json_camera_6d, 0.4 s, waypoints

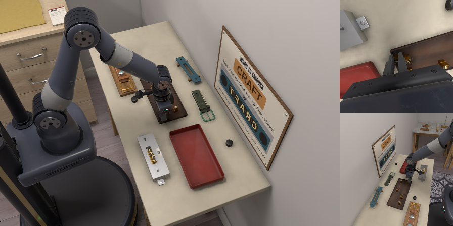R -30 13 1378, 1 62 78, -33 -74 59, 13. Base. Camera 1117, 0 -62 -78
{"arm": {"position": [-0.030, 0.013, 1.378], "rotation": [-0.943, 0.267, -0.199, -0.333, -0.736, 0.590], "gripper": 0.013}, "base": [0.000, 0.000, 0.000]}

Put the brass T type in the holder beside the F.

{"arm": {"position": [-0.033, -0.001, 1.352], "rotation": [-0.961, 0.222, -0.163, -0.275, -0.750, 0.602], "gripper": 0.007}, "base": [0.000, 0.000, 0.000]}
